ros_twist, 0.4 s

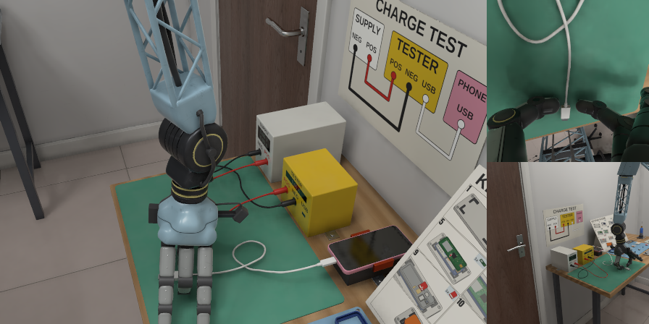R 501 -28 7, -14 -12 -98, -11 -98 14, 26, tips 0 -26 158, 30 125 157, 0 23 160, -30 125 157. Camera 480 -601 692, 18 78 -60, 98 -22 0

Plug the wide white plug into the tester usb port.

twist: {linear: {x: -0.001, y: 0.000, z: -0.007}, angular: {x: 0.00, y: 0.00, z: 0.00}}
gripper: {position: 0.026}
thumb: {thumb_x: 0.000, thumb_y: 0.000, thumb_z: 0.003}
index: {index_x: 0.000, index_y: 0.000, index_z: 0.000}
middle: {middle_x: 0.000, middle_y: 0.000, middle_z: 0.000}
ring: {ring_x: 0.000, ring_y: 0.000, ring_z: 0.000}
